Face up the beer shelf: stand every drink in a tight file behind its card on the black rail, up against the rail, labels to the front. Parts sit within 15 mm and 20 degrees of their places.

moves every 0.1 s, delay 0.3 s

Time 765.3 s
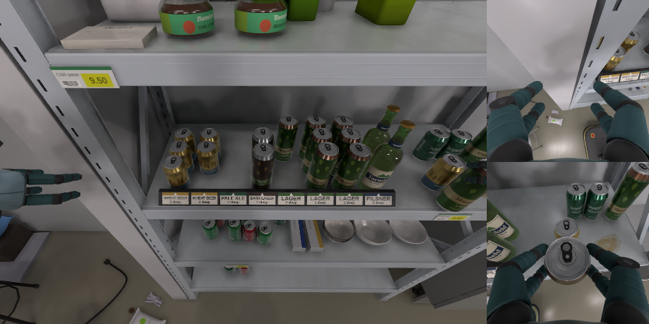C545 R649601339508571570599499489052t519465631i519533631m481535631r481464631e609599246 L399589321510571570599500486072t519544631i519456631m481456631r481545631e396608233 E500545

R443478497500495501500
R441486497
R439492497500496500500
R436496497e492509500
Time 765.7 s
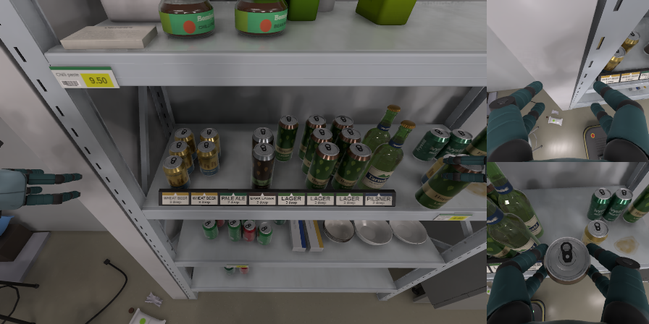C545 R632595338505572570600500494052t519465631i519533631m481535631r481464631e605603244 L399589321510571570599500486072t519544631i519456631m481456631r481545631e396608233 E500545

R436497497e492507501
R435498497500498501500e492507504
R435498497t500514498i499476494r499527494e491506508
R435498497i499476494r499527494e491505512
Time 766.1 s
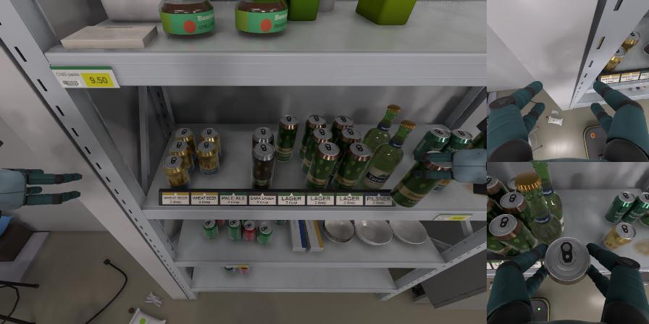C545 R613592337503572570600499497052t519465631i519533631m481535631r481464631e603605244 L399589321510571570599500486072t519544631i519456631m481456631r481545631e396608233 E500545

R435498498i499476494r499527494e491503516
R435498498i499476494r499527494e490502520
R436497498501500501500i499476494r499527494e488502524
R436497499i499476494m499474493r499527494e485501529
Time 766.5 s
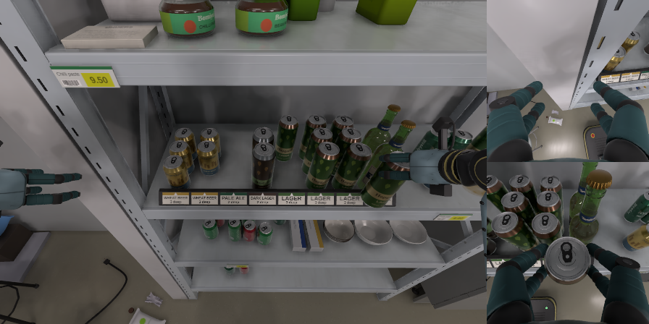C545 R588592337502572569600499499051t519465631i519533631m481535631r481464631e600607246 L399589321510571570599500486072t519544631i519456631m481456631r481545631e396607233 E500545

R436497501
R437498505500500501500
R439498511
R443498520
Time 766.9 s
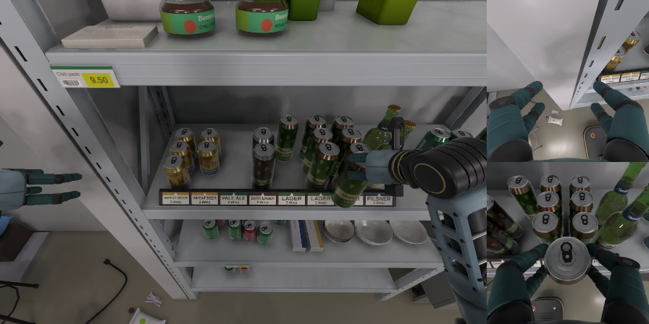C545 R570592337502572570600499498051t519465631i519533631m481535631r481464631e596608253 L399589321510571570599500486072t519544631i519456631m481456631r481545631e396607233 E500545

R448497530
R458497541501500500500
R469498548501501500500
R482500552e479484528
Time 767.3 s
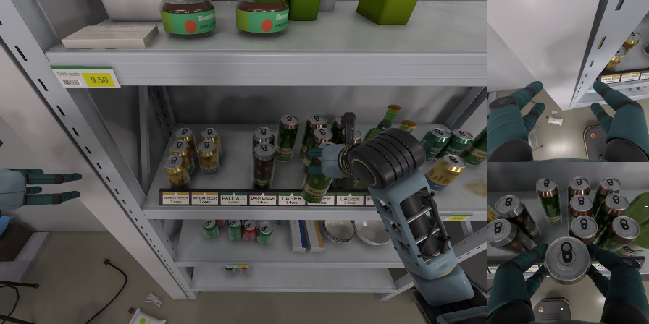C545 R547592342502572569600500497051t519465631i519533631m481535631r481464631e587608266 L399589321510571570599500486072t519544631i519456631m481456631r481545631e396607233 E500545

R492504552501502501500e485485523
R499512550501502501500e489488517
R501519545501502501500e489492512
R501520534501502501500e491495507
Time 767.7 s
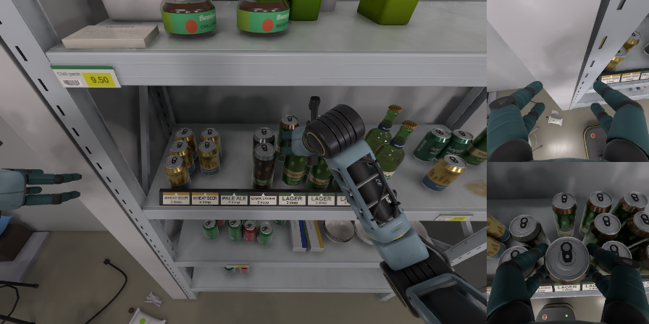C545 R537593359504572569600499496051t519465631i519533631m481535631r481464631e576603278 L399589321510571570599499486072t519544631i519456631m481456631r481545631e397608233 E500545

R500518523
R500515511
R501512504
R502507500501500500500
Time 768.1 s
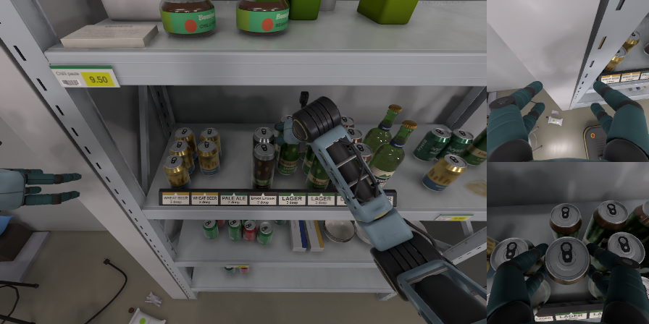C545 R536599374505572569600500493051t519465631i519533631m481535631r481464631e572600283 L399588321510571570599499486072t519544631i519456631m481456631r481545631e396607232 E500545

R502503499
hold
R501500498
hold
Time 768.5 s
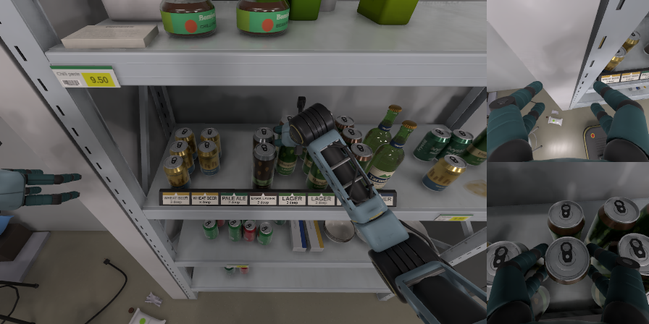C545 R536603376505572569600500493051t519465631i519533631m481535631r481464631e571600283 L399589321510571570599499486072t519544631i519456631m481456631r481545631e397608232 E500545

hold
R502500499t500507499i500488498m500487498r500514498
Rt499500500i500499500m500501500r500501500
R502499499t500498500i500502500m500502500r500498500
Rt500496500i500504500m500504500r500496500
Rt500492500i500509500m500508500r500492500
R501498498t500492500i500509500r500492500
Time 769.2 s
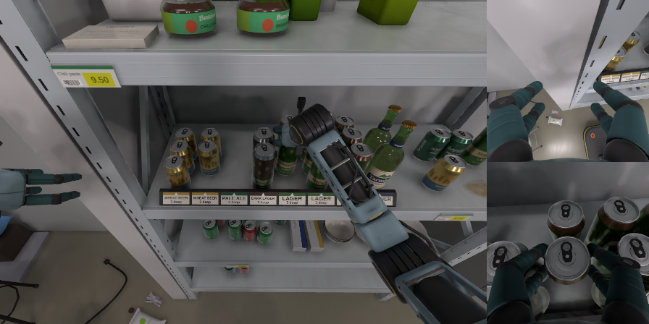C545 R536603376506572570600500493053t519465631i519534631m481535631r481463631e572601283 L399589321510571570599499486072t519544631i519456631m481456631r481545631e397608233 E500545

R499493496501500500500t499494500i500506500m500505500r500495500
R498487494502500500500t500499500r500500499
R500479489505500500500r500501500
R504472484507501500500r500501500
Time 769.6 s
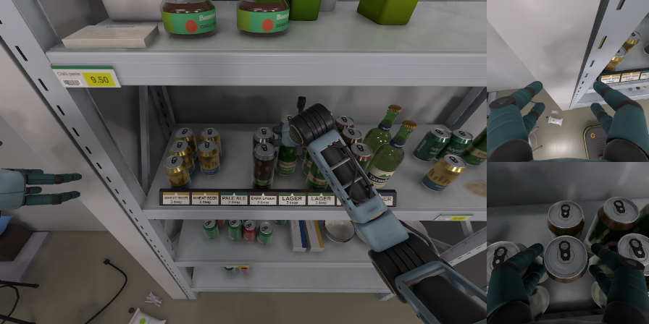C545 R536603376506572569600500492070t519456631i519542631m481543631r481455631e571600283 L399589321510571570599499486072t519544631i519456631m481456631r481545631e397608233 E500545

R514470477510501499500t500501500
R524471471510501499500
R537477469507502499500e531506481
R547484469503503500500e535504479
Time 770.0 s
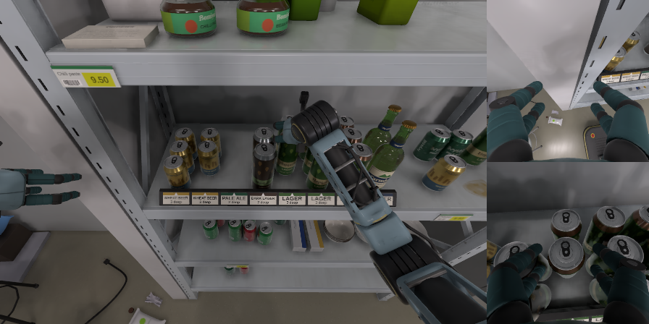C545 R536596373506567574600500492071t519456631i519543631m481543631r481456631e572601282 L399589321510571570599499486072t519544631i519456631m481456631r481545631e397608233 E500545

R556492471498504500500
R561496472495504501500
R564498473493503501500
R566498473493503501500
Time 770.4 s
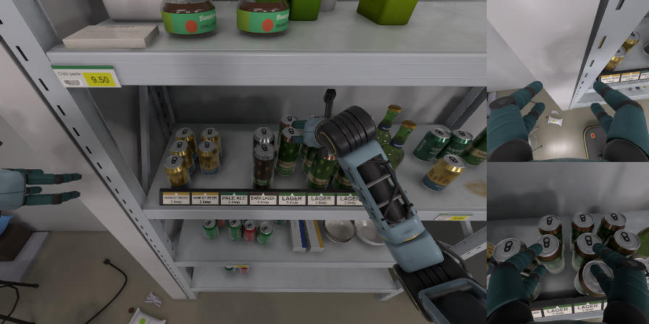C545 R548588363508561579600500490071t519456631i519543631m481543631r481457631e581603277 L399589321511571570599499486072t519544631i519456631m481456631r481545631e397607233 E500545

R567499473493503500500e532495471
R567499474494503500500e531495469
R568499477496500500500
R569499481497498500500
